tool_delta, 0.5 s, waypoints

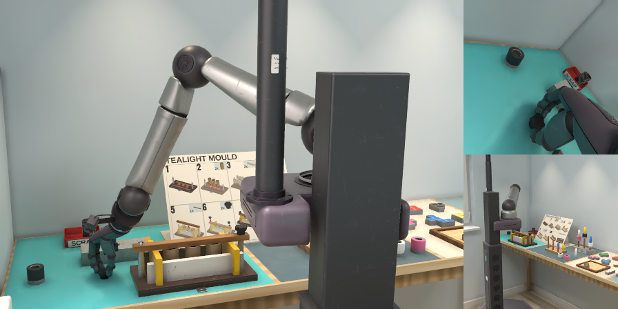R -332 540 1230, 0 100 0, -77 0 64, 27, tips 15 24 124, 24 65 126, 6 66 126, -10 40 66, -22 39 60. Base. Camera 565, 0 19 98, 100 -1 0

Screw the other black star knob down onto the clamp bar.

R500499490500500496482t503530490i498486495m499486494r500500495l501500497 B500500500
